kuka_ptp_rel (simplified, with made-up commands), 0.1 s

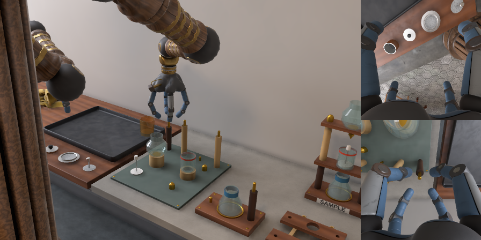R joints 19 60 -84 57 61 -78 11, 798 -97 933, 0 0 -100, 87 49 0, 60, tips 0 -40 179, 40 0 179, 0 39 179, -40 0 178. L joints -54 43 94 112 -44 -103 36, 560 332 995, 0 0 -100, 0 -100 0, 195, tips 0 110 179, 110 0 179, 0 -110 179, -110 0 179. Torso joints 565. Base. Camera -626 -664 1592, 86 31 -41, 35 -94 2

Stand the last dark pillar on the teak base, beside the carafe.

R: PTP_REL {A1 -0.80, A2 -0.54, A3 0.22, A4 -1.92, A5 -0.19, A6 1.07, A7 -0.90}
R: GRIP(44.4)
R: SET_thumb({thumb_x 0.0, thumb_y 6.0, thumb_z 0.0})
R: SET_index({index_x -6.0, index_y 0.0, index_z 0.0})
R: SET_middle({middle_x 0.0, middle_y -6.0, middle_z 0.0})
R: SET_ring({ring_x 6.0, ring_y 0.0, ring_z 0.0})
